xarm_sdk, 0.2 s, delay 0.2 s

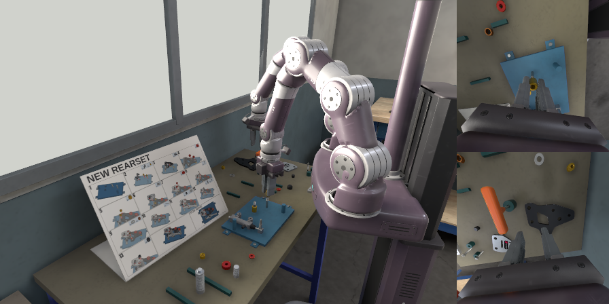R 393 -408 118, 0 0 -100, 94 -34 0, 36. L 294 -54 82, 0 1 -100, -70 71 1, 17. Base. Camera 204 871 623, 23 -89 -39, -97 -25 0
right.set_servo_cartesian([393.1, -408.0, 118.2, -180.0, -0.2, 70.2])
right.set_gripper_position(322)
left.set_servo_cartesian([293.9, -54.2, 82.3, 179.7, 0.1, -135.2])
left.set_gripper_position(152)
base.move(0.0, 0.0, 0.0)

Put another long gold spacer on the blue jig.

right.set_servo_cartesian([392.9, -407.9, 118.3, -180.0, -0.2, 70.1])
left.set_servo_cartesian([295.5, -54.3, 78.6, 179.7, 0.0, -135.2])
left.set_gripper_position(0)
base.move(0.2, 0.1, 0.0)
